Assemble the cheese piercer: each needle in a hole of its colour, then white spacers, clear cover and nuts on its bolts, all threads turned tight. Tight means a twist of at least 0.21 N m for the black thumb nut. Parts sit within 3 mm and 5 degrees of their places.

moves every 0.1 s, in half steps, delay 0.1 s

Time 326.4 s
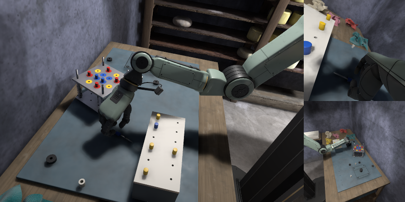C541 R485643372500600500433500426010t522536628i524577630m508552589r487548580e587596394

R501466502
R500482500
hold
hold
R500514500500492500500t501499500i500501500
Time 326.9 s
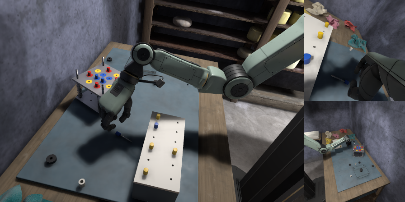C541 R485637372500600500433500426010t522536628i524577630m508552589r487548580e586596394

R498528501500484500500
R498538501500482500500t500499500
R498540501500482500500
R500538500500488500500
R500532500
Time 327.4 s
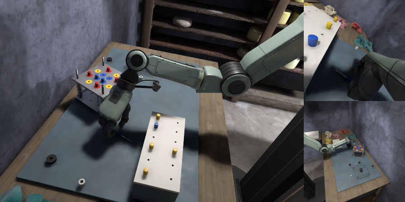C541 R485646372501600500444500417011t522535628i524578631m508552589r487548580e583594395

R500526500
R500518500
R500508500
hold
hold
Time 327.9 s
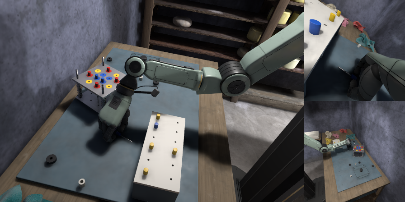C541 R485651372500600500445500416011t522535628i524578631m508552589r487548580e583594395

Rt500501500i500498500
Rt500505500i500495500
Ri500495500
Ri500495500
Ri501495500
Rt500501500i501495500
Rt500501500i501495500
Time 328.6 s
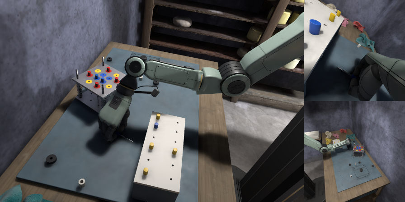C541 R485651372500600500445500417003t522540628i524571631m508552589r487548580e583594395

Rt500503500i500495500
Rt500499500i500499499
Rt500502499i500498498m500500498r500500499
R501500502t501503498i501497498m500500496r500500496
R501492502t501505498
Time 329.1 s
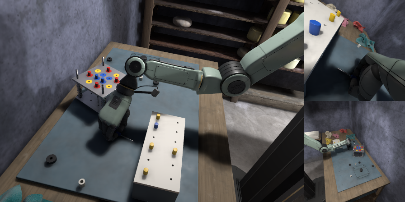C541 R485651372500600500445500417001t522540629i525568630m508552589r487548579e583594395

R500482500i500497499m500500496r500500496
R500478500m500500496r500500497
R500476500i500496498m500500496r500500497
R500472500500498500500m500500496r500500497
R500468500500496500500
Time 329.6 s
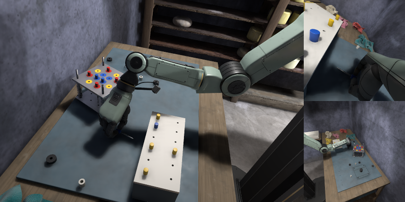C541 R485646372500600500445500417000t522541628i525567631m508553582r487549573e583594395

R499472498500490500500m500501497r500501498
R500486497499486498500
R502512499499488498500
R502534499500490500500r499502499
R500534500
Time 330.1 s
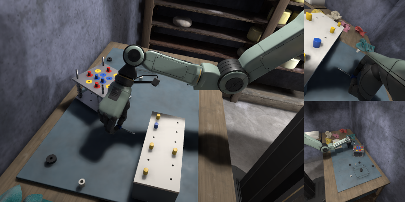C541 R485642372500600500453500412000t522541628i525567631m508554578r487550570e580592396

R500526500
R500522500
R502518499
R502510499
R500504500
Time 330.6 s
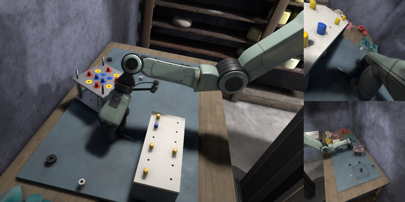C541 R485650372500600500455500411000t522541628i525567631m508554578r486551570e580591396

hold
hold
Rt500503499i501497499
Rt500501500i500499500
Rt500499500i500501500
hold
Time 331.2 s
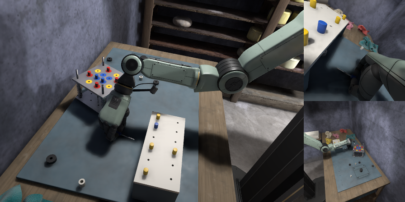C541 R485650372500600500455500411000t522541628i525567631m508554578r486551570e580591396

Ri500501499
Rt500499500i500501500
Rt500497500i499503500
Rt500493501i499508500m500499503r500499503
Rt500495500m500499507r500498506
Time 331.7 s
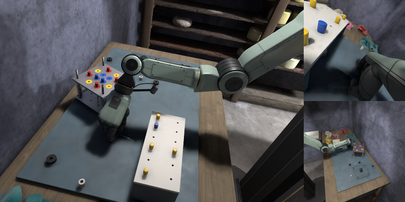C541 R485650372500600500455500411004t522539628i524570631m508554578r486551570e580591396

Rt500498500m500499508r500499506
Rt500501500m500500507r501499506
Rr501499504
Rm500500503
hold
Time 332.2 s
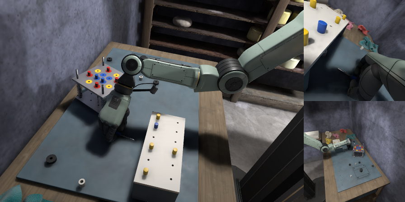C541 R485650372500600500455500411010t522535629i523577631m508552588r487549578e580591396

Rr500500501
hold
R500496500
R500484500
R500472500
R500460500
R500452500
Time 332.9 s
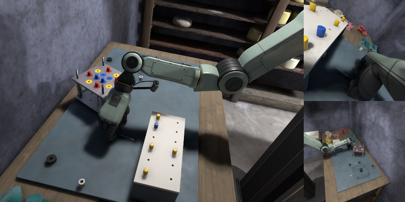C541 R485647372500600500455500411010t522535629i523577631m508552589r487549580e580591396

R500456500
R500464500
R500480500
hold
hold
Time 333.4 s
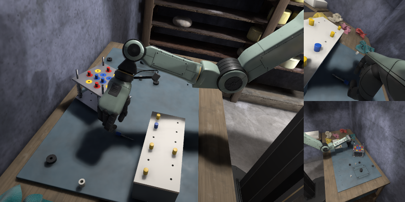C541 R485637372500600500455500411010t522535629i523577631m508552589r487549580e579591396

R500516500500498500500t500499500i500501500
R500532503500496500500
R500540503500494500500
R498542501500494500500
R500538500
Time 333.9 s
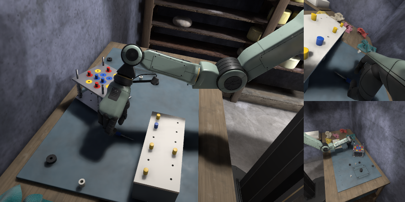C541 R485643372500600500457500410011t522535629i524578631m508552590r487549580e579590396

R500532500
R501524502
R501516502
R500508500
hold
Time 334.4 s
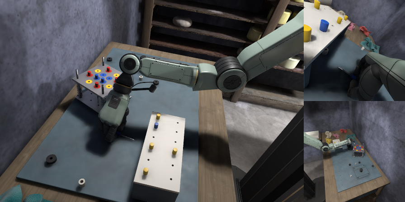C541 R485651372500600500459500409011t522535629i524578631m508552590r487549580e578590396

hold
Rt500502500i500498500
Rt500505500i500495500
hold
Ri500495500
Ri501495500
